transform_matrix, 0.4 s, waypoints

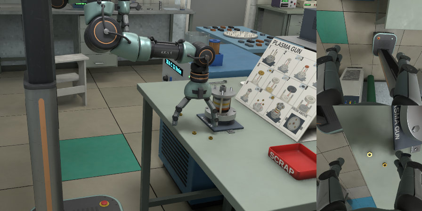R 380 -364 46, 0 0 -100, 98 -19 0, 121, tips 0 -69 146, 12 68 147, -12 69 147. L 276 290 224, 0 0 -100, 0 -100 0, 126, tips 0 75 145, 12 -74 147, -12 -74 147. Base. Camera -104 -1403 554, 30 88 -37, 95 -30 4
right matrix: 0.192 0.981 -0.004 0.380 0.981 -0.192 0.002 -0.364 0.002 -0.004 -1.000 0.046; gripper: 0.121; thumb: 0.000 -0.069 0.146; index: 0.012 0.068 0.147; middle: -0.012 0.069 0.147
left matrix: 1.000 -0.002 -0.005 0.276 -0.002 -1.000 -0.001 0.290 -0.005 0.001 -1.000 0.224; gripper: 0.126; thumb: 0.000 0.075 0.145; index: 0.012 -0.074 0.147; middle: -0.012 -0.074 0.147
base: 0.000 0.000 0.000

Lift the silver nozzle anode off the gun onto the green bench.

right matrix: 0.192 0.981 -0.006 0.382 0.981 -0.192 0.006 -0.363 0.005 -0.007 -1.000 0.130; gripper: 0.091; thumb: 0.000 -0.056 0.146; index: 0.012 0.050 0.147; middle: -0.012 0.051 0.147
left matrix: 1.000 -0.002 -0.003 0.275 -0.002 -1.000 0.004 0.290 -0.003 -0.004 -1.000 0.225
